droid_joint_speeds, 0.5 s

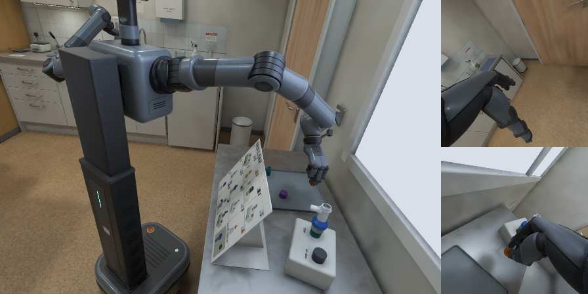R joints 69 104 -108 75 -95 76 -55, 321 -687 993, 0 0 -100, -73 -68 0, 0, tips 16 39 124, 24 57 126, 6 51 124, -13 41 61. L joints -29 62 67 132 87 -96 11, 343 493 1264, 0 0 -100, -100 0 0, 96, tips 17 13 122, 29 -106 123, 6 -107 125, -18 -107 121. Torso joints 770. Base. Camera -500 -783 1526, 72 47 -50, 59 -81 8

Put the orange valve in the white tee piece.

[-0.05, 0.52, 0.06, 0.05, 0.00, -0.01, -0.38, 1.00, 0.000, 0.000, 0.000, 0.000, 0.000, 0.000, 0.000, 0.000, 0.000, 0.000, 0.000, 0.000, 0.00, 0.00, 0.00, 0.00, 0.00, 0.00, 0.00, 0.00, 0.000, 0.000, 0.000, 0.000, 0.000, 0.000, 0.000, 0.000, 0.000, 0.000, 0.000, 0.000, 0.000, 0.000, 0.000, 0.000]
